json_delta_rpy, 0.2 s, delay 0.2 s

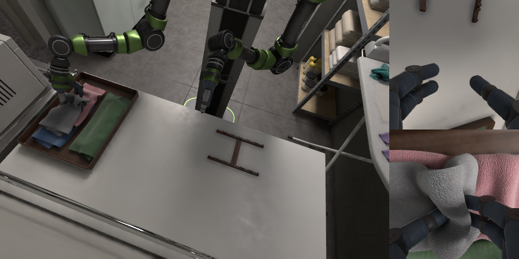R 519 -548 908, 3 0 -100, -100 -1 -3, 13, tips 0 -13 140, 12 17 143, -12 17 144. L 413 11 1025, 43 3 -90, 90 7 43, 37, tips 0 28 145, 12 -26 147, -12 -26 147. Base. Camera 863 68 1628, -48 -8 -87, -33 94 9

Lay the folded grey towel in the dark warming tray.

{"right": {"position": {"x": -0.4, "y": 0.1, "z": 1.1}, "grip": 0.21, "thumb": {"thumb_x": 0.0, "thumb_y": -12.6, "thumb_z": 2.3}, "index": {"index_x": 0.0, "index_y": 11.9, "index_z": 2.0}, "middle": {"middle_x": 0.0, "middle_y": 12.2, "middle_z": 2.3}}}
